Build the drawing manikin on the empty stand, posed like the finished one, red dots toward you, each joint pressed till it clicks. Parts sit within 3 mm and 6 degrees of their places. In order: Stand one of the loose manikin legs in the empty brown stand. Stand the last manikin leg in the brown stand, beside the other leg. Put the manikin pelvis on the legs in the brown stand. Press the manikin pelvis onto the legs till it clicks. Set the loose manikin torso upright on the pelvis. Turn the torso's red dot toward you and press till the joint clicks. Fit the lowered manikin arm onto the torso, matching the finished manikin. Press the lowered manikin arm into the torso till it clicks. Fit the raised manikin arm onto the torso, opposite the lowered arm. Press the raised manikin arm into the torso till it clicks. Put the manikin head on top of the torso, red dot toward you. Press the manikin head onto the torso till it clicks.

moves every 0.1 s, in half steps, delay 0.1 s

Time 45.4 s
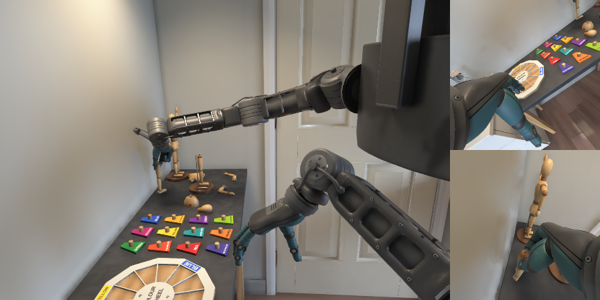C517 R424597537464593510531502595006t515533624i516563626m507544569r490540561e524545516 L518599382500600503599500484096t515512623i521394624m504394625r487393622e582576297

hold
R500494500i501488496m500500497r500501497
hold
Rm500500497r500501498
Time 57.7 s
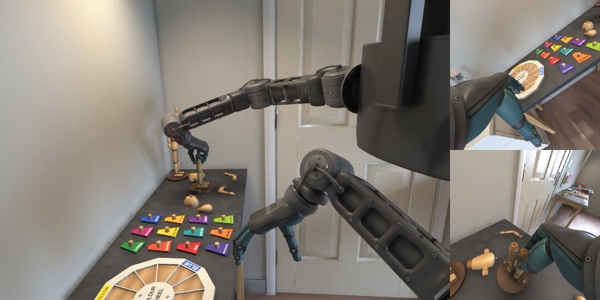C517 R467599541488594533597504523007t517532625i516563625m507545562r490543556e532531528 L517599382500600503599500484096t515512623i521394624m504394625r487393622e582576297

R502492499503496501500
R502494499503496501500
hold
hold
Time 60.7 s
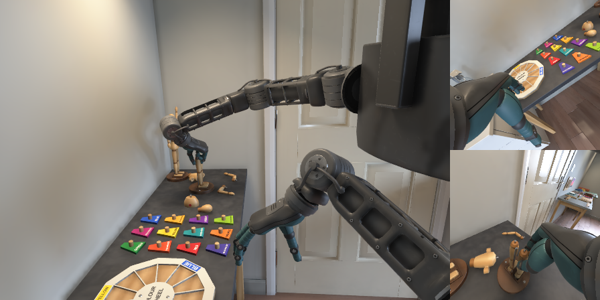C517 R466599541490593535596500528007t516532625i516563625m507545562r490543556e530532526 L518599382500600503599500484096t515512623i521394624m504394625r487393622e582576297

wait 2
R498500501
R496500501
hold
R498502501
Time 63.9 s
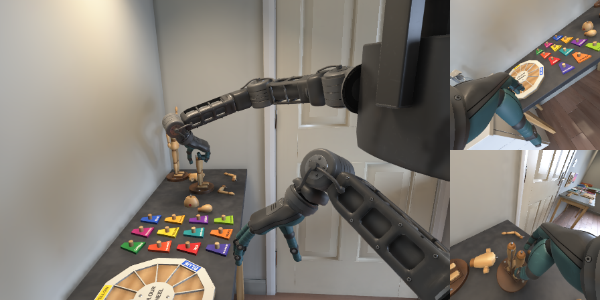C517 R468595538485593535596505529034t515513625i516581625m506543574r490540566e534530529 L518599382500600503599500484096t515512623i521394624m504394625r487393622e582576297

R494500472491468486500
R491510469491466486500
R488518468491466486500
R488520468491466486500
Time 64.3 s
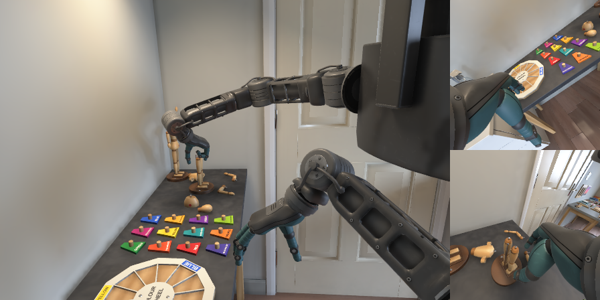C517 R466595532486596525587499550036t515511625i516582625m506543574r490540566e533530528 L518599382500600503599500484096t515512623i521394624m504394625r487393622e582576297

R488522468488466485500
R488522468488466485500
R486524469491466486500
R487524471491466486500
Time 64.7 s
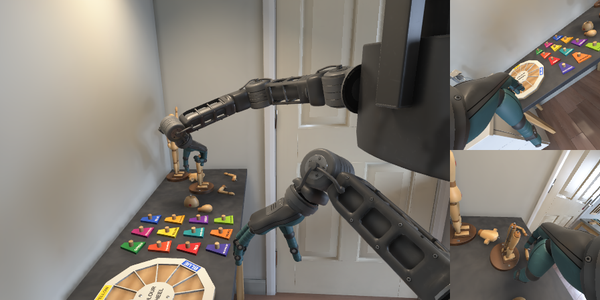C517 R464600525491598515572496569036t515511625i516582625m506543574r490540566e530531526 L518599382500600503599500484096t515512623i521394624m504394625r487393622e582576297

R486526469489464487500
R486526469489466487500e484498487
R487528471491466486500e489500489
R487526471491466486500e489504489
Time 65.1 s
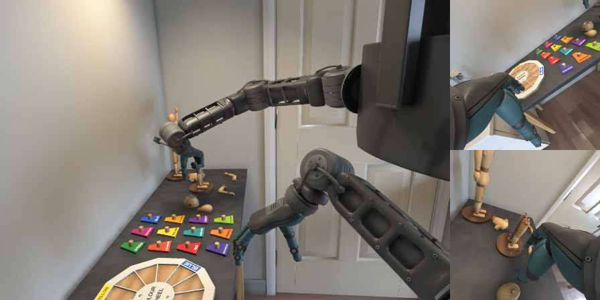C517 R462605518498600507552495585036t515511625i516582625m506543574r490540566e528531524 L518599382500600503599500484096t515512623i521394624m504394625r487393622e582576297

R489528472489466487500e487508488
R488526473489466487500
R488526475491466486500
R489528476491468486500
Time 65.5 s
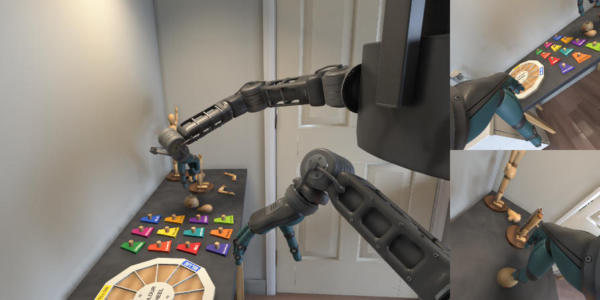C517 R459611512506600500529498596036t515511625i516582625m506543574r490540566e526533521 L518599382500600503599500484096t515512623i521394624m504394625r487393622e582576297

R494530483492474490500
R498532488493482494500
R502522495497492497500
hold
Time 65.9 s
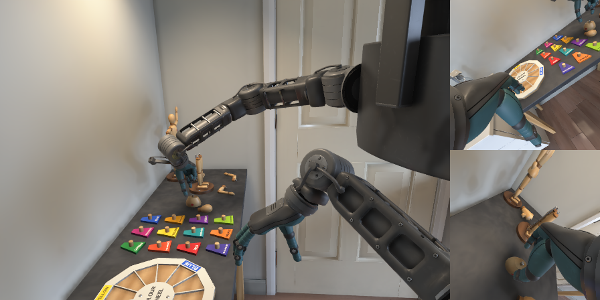C517 R458617509513599497513502599036t515511625i516582625m506543574r490540566e525535520 L518599382500600503599500484096t515512623i521394624m504394625r487393622e582576297

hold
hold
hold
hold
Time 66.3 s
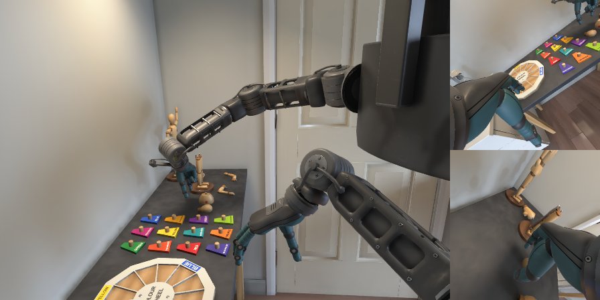C517 R459617509513599497513502599036t515511625i516582625m506543574r490540566e525535520 L518599382500600503599500484096t515512623i521394624m504394625r487393622e582576297

R517496506500492494500
R536490516499486485500
R554488524500480478500
R559490525500480478500
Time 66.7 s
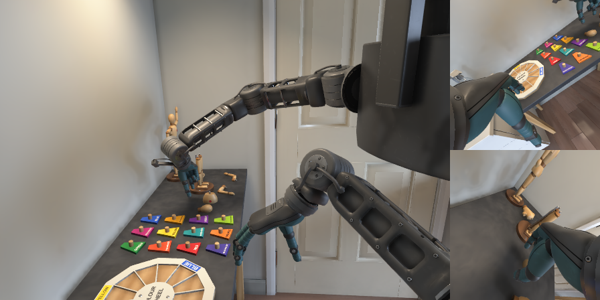C517 R464616511520598497507502600036t515511625i516582625m506543574r490540566e528533524 L518599382500600503599500484096t515512623i521394624m504394625r487393622e582576297

R549504516500484483500
R531518510498490490500
R516518503500494494500
hold
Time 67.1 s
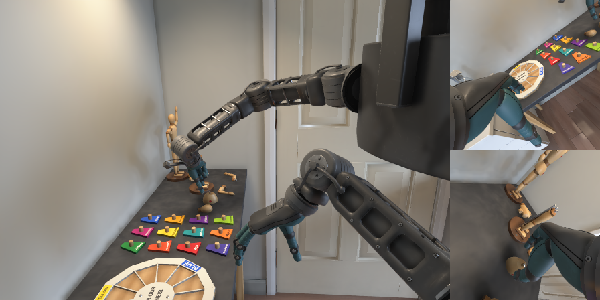C517 R473617514530596500496502600036t515511625i516582625m506543574r490540566e532533527 L518599382500600503599500484096t515512623i521394624m504394625r487393622e582576297

hold
hold
R509514501
R519528504498500501500
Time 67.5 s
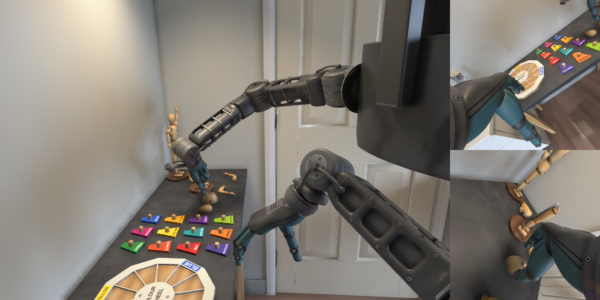C517 R473618514530595500496501600036t515511625i516582625m506543574r490540566e532533527 L517599382500600503599500484096t515512623i521394624m504394625r487393622e582576297

R521534505
R514530503
R509528501
R508526499
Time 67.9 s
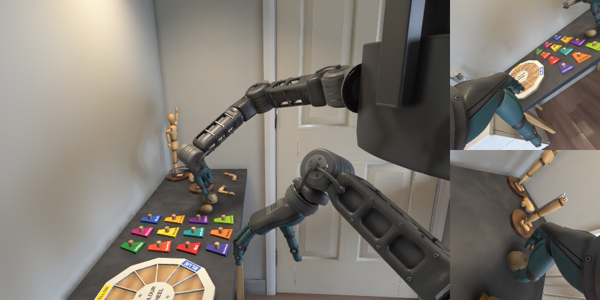C517 R477625515530595499496502600036t515511625i516582625m506543574r490540566e533534527 L518599382500600503599500484096t515512623i521394624m504394625r487393622e582576297

R506516500
hold
hold
R500500500t500507500i500495500
hold
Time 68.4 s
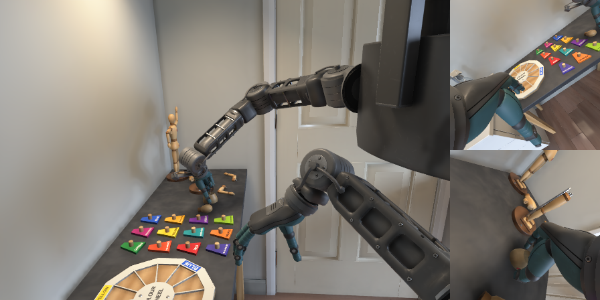C517 R477627515530595500496502600035t515512625i516581625m506543574r490540566e532535527 L518599382500600503599500484096t515512623i521394624m504394625r487393622e582576297

Ri500495500
Rt500504500i500495500
Rt499504500
Ri499496500
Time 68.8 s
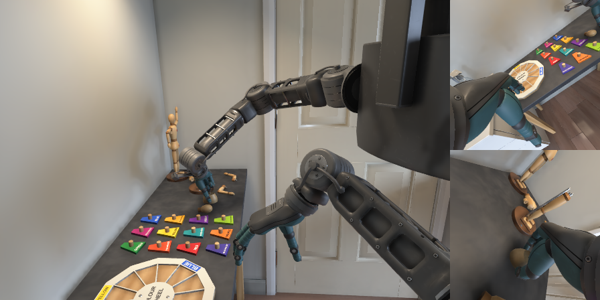C517 R477627515530595499496502600025t515519625i516575625m506543574r490540566e532535527 L518599382500600503599500484096t515512623i521394624m504394625r487393622e582576297

Rt500505500i500496500
Rt500501499i500499500
Rt501508498i501493499m500500499r500500499
Rt501515497i501486497m500500497r500500497
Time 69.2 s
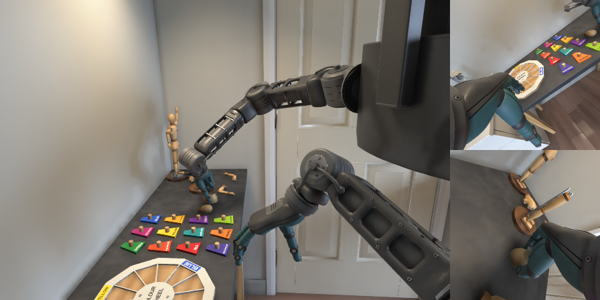C517 R478627515530595500496502600022t515521624i515574625m506543574r490540566e532535527 L518599382500600503599500484096t515512623i521394624m504394625r487393622e582576297

R500498500t501521495i502480495
R500488500m500500497r500500497
R501476502i503479495m500500497r500500497
R501470502t502520495m500500497
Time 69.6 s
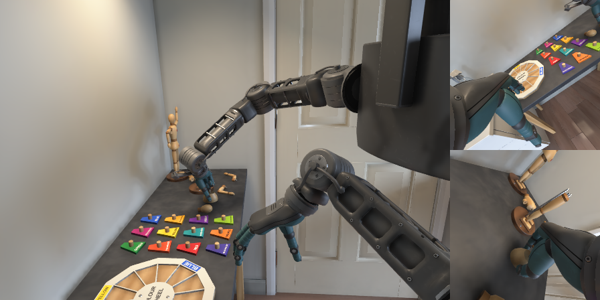C517 R478624515530595500496502600020t515523624i515572625m506543570r490540562e533534528 L518599382500600503599500484096t515512623i521394624m504394625r487393622e582576297

R500472500m500500497r500500497
R500482500i502480495m500500497r500501497
R500492500
Rm500500497r500501497
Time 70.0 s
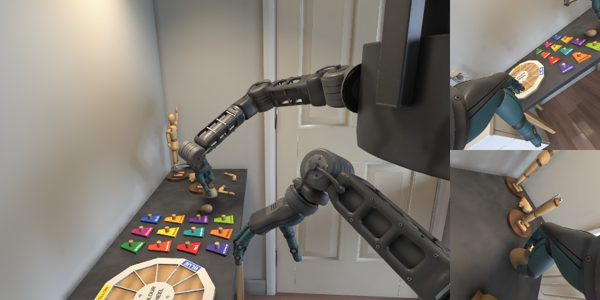C517 R478621515530595499496502600020t515523624i516572625m506543566r490541558e534533529 L518599382500600503599500484096t515512623i521394624m504394625r487393622e582576297

hold
R500498500
R504482499502494499500m500501498r500501499
R509462496502488499500
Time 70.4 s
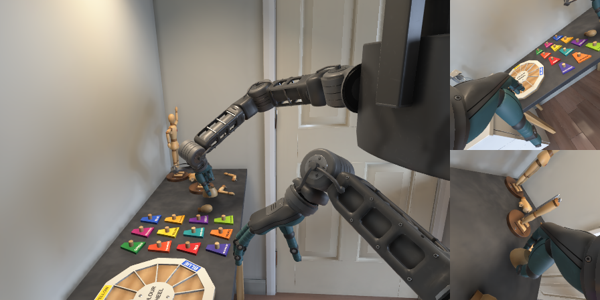C517 R478619515530595500494502600020t515523624i516572625m506544564r490542556e535533530 L518599382500600503599500484096t515512623i521394624m504394625r487393622e582576297

R515454494500476500500
R520456497500466500500
R519458504500460500500
R511454511500460500500
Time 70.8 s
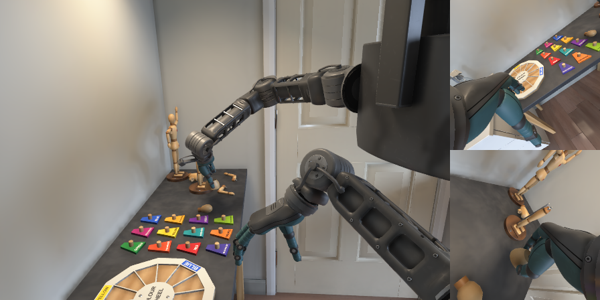C517 R482610514529595507473501596020t515523624i516572625m506544563r490543556e542529535 L518599382500600503599500484096t515512623i521394624m504394625r487393622e582576297

R503452520500460500500
R500452523500460500500
R497454527501460502500
R492454531501460502500
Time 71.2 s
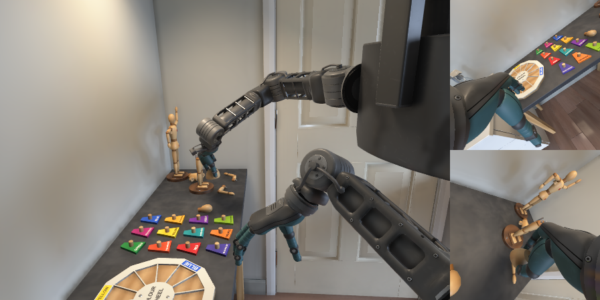C517 R482601519525596515446501584020t515523624i516572625m506544563r490543556e553525541 L518599382500600503599500484096t515512623i521394624m504394625r487393622e582576297

R490456536502462499500
R488456537502462499500
R486460535500460500500e555492516
R484462538500460500500e554496514
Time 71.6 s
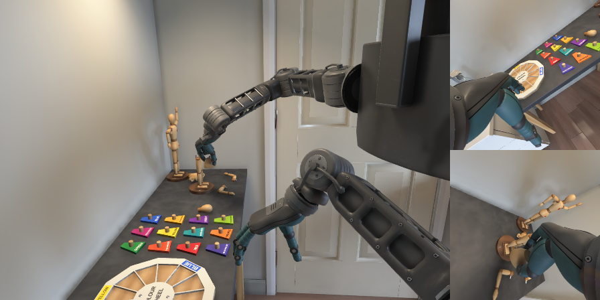C517 R479592527519595523425500566020t515523624i516572625m506544563r490543556e564522544 L518599382500600503599500484096t515512623i521394624m504394625r487393622e582576297

R481464539500460500500e552498513
R479464540500460500500
R477470541500460500500
R475472541501460502500t503520495m500501500
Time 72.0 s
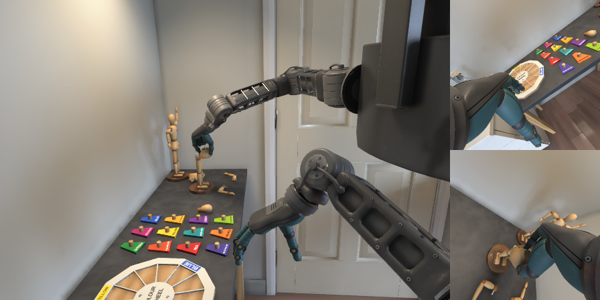C517 R475585535512596527409499542020t515523624i516572625m506544563r490543556e574522546 L518599382500600503599500484096t515512623i521394624m504394625r487393622e582576297

R473478542501460502500
R472484540500462500500
R476502533500470500500
R482516522500480500500
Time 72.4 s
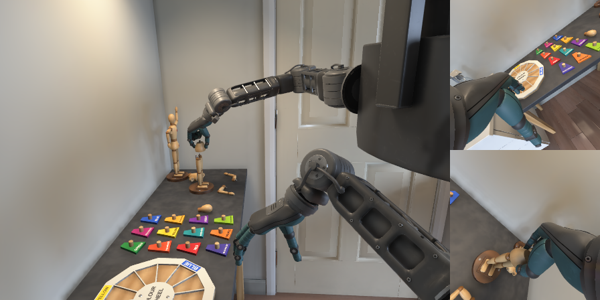C517 R469581543503595530402498518021t516522624i516572625m506545563r490543556e577521546 L518599382500600503599500484096t515512623i521394624m504394625r487393622e582576297

R491518510500490500500
hold
hold
hold
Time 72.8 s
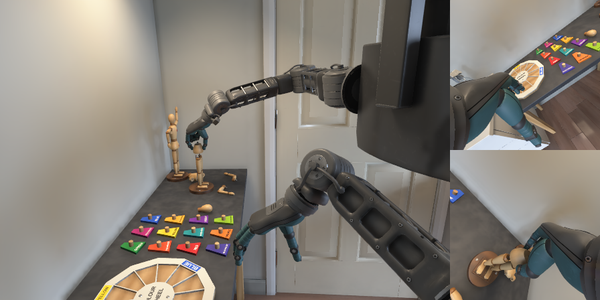C517 R468584544502595530401498513021t516522624i516572625m506545563r490543556e577521546 L518599382500600503599500484096t515512623i521394624m504394625r487393622e582576297

R502504499
R501508497502500499500
R501510497
R499510498
R500508500
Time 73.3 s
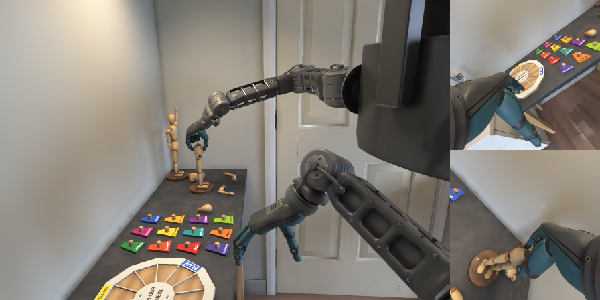C517 R468585544502595531401498513021t516522624i516572625m506545563r490543556e576521546 L518599382500600503599500484096t515512623i521394624m504394625r487393622e582576297

R500508500
R500506500
R500506500
R500504500
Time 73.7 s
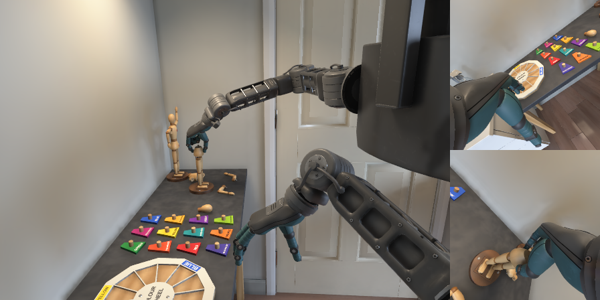C517 R468587544502595531401498513021t516522624i516572625m506545563r490543556e576521546 L518599382500600503599500484096t515512623i521394624m504394625r487393622e582576297

hold
hold
hold
R500502500499500498500
R500504500
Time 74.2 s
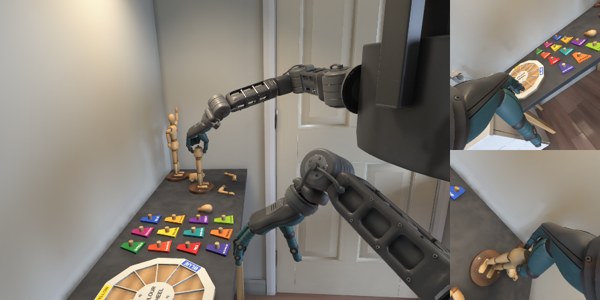C517 R468587544503595530401499513021t516522624i516572625m506545563r490543556e576521546 L518599382500600503599500484096t515512623i521394624m504394625r487393622e582576297

R500504500
R500504500
R500504500
hold
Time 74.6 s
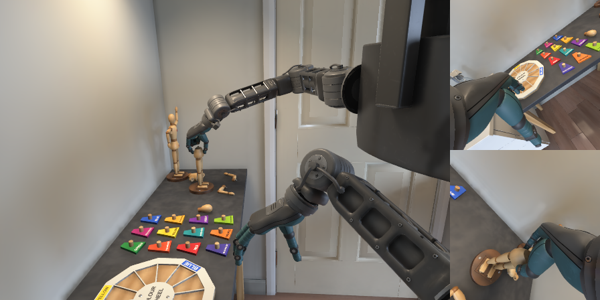C517 R468588544503595530401499513021t516523624i516572625m506545563r490543556e576521546 L518599382500600503599500484096t515512623i521394624m504394625r487393622e582576297

hold
Rt501515497i501485497
Rt500505499i500495499
Rt500499500i500501500
Rt500497500i501503500
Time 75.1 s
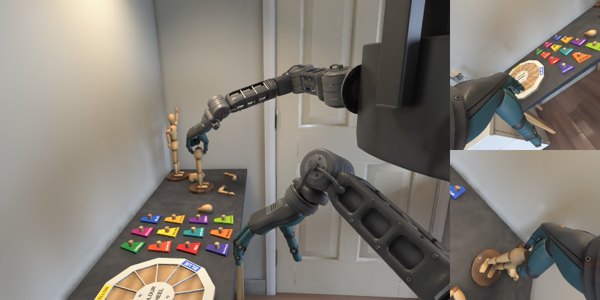C517 R468588544503595530401499513023t516521624i515573625m506545563r490543556e576521546 L518599382500600503599500484096t515512623i521394624m504394625r487393622e582576297

Rt500495500i501505500
Rt500492500i500507500m500499505r500498504
Rt499494500i499504500m500498507r500497506
Rt500497500m500498507r500498508
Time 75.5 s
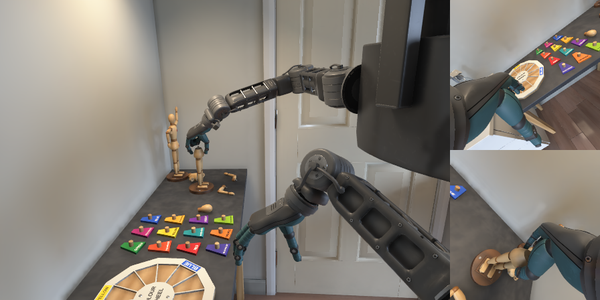C517 R468588544503595530401499513032t515514624i516580625m506544567r490541559e576521546 L518599382500600503599500484096t515512623i521394624m504394625r487393622e582576297

R500498500m500500506
R499486503m500500504r500500504e505508502
R499472503m500500503
R497464503
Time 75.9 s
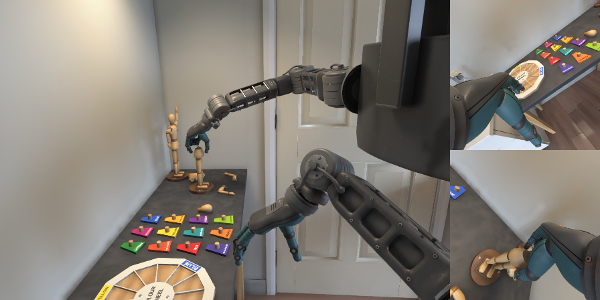C517 R468586544503595530401499513032t515514624i515580625m506543573r490540565e576522546 L518599382500600503599500484096t515512623i521394624m504394625r487393622e582576297

R499468503
R499478503
hold
hold
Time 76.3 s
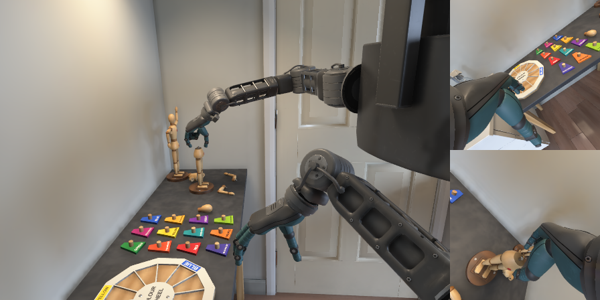C517 R468581545503595530401499513032t515514624i515580625m506543574r490540566e577521546 L518599382500600503599500484096t515512623i521394624m504394625r487393622e582576297

hold
Rt500512500i500488500
hold
Rt500512500i500488500
Rt500510500
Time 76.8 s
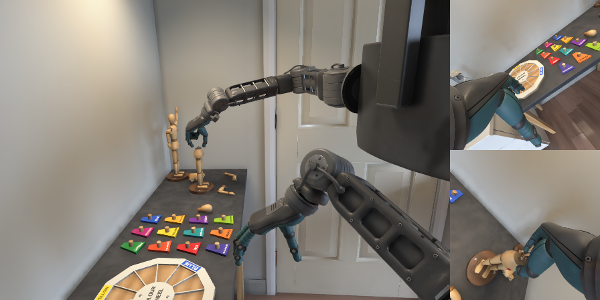C517 R468581545503595530401499513016t515525625i515568626m506543574r490540566e577521546 L518599382500600503599500484096t515512623i521394624m504394625r487393622e582576297

Rt500505500i500494500
Rt499504500i500494500
Rt500501499i500497499
Rt500509497i501490497m500500499r500501499
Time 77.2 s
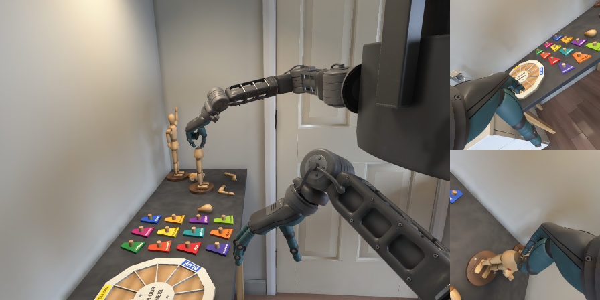C517 R468581545503595530401499513006t515531624i515562626m506543574r490540566e577521546 L518599382500600503599500484096t515512623i521394624m504394625r487393622e582576297

R497502499t500504499i500495499m500501500r500501500
R497504499t501510497i502489497m500500498r500500498
R500512500t502515495i503485494m500500497r500500497
R505522502t502511497i502490496
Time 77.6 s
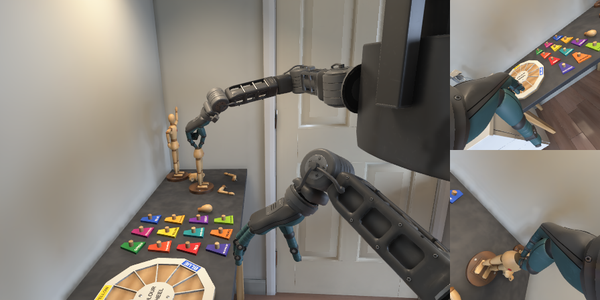C517 R467582545503595530401499513000t515537622i517554623m506543572r490540564e577521546 L518599382500600503599500484096t515512623i521394624m504394625r487393622e582576297

R511532502t501504499i500498499m500500497r500500497
R513542501t501503500i499499500m500500497r500500497
R514548503m500500497
Ri500499500m500500497r500501497
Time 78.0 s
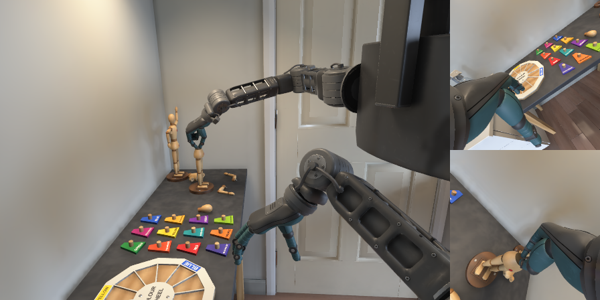C517 R467582544501595530401497513000t514537622i517553623m506544568r490541560e577521546 L517599382500600503599501484096t515512623i521394624m504394625r487393622e582576297

R512538504t502503500m500500497
R508522503m500501498r500501499
R503508501
R501498502
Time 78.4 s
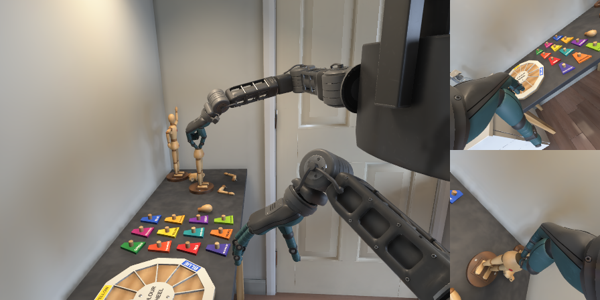C517 R467582544503595530401499513000t514536623i517554623m506544566r490542558e577521546 L517599382500600503599500484096t515512623i521394624m504394625r487393622e582576297

R499492503t502506499i501495499r500501499
Ri501495499m500500499
Rt499501500i500499500
R500500500t499499500i499502501m500499500r500500501
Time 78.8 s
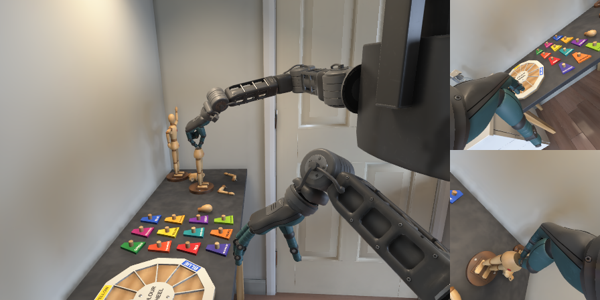C517 R467581545503595530401499513000t515537623i517553624m506544565r490543557e577521546 L518599382500600503599500484096t515512623i521394624m504394625r487393622e582576297

Rt499500500m500500502r500499502
R499490498i500499500m500500501r500500501
R498470494t501501500m500501499r500500499
R498454490t501496500i500504500m500500501r500500499e503506501
R498450490t500482501i499520501m500499503r500499504
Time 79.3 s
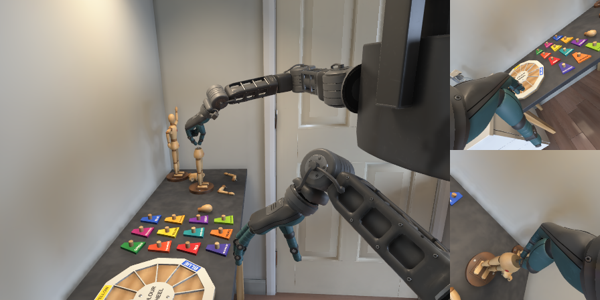C517 R467576544503595530401499513000t516537623i517553624m506545565r490542558e577521546 L518599382500600503599500484096t515512623i521394624m504394625r487393622e582576297

R499462492t499474501i498529501m500499505r500499505
R500480494t500478501i499524501m500501504r500499506
R499496498t500487500i500513500m500500505r500499504
Ri500505500r500499503
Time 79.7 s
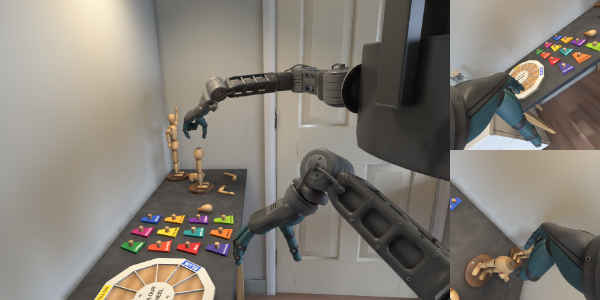C517 R467571542503595530401499513036t515512624i515582625m506544571r490541564e577521546 L518599382500600503599500484096t515512623i521394624m504394625r487393622e582576297

Rm500499503
Rt500499500
hold
Re497492499
Re499478498
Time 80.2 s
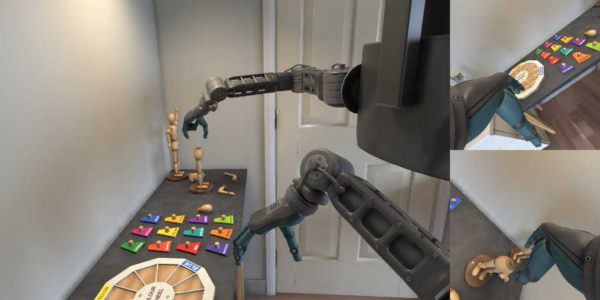C517 R467571542503595530401499513039t515510624i515584625m506543574r490540566e577521546 L518599382500600503599500484096t515512623i521394624m504394625r487393622e582576297

R500502500e495472498
R502504499e499474498
Re497472497
Re497472497
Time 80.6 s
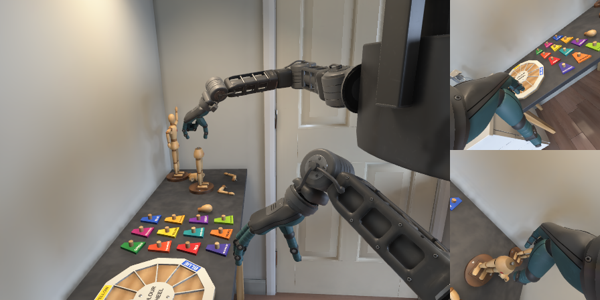C517 R467571542503595530401499513039t515509624i515584625m506543574r490540566e576515546 L518599382500600503599500484096t515512623i521394624m504394625r487393622e582576297

R500502500e494472496
R500502500e496468495
Re493468494
R503500501497502499500e495466493
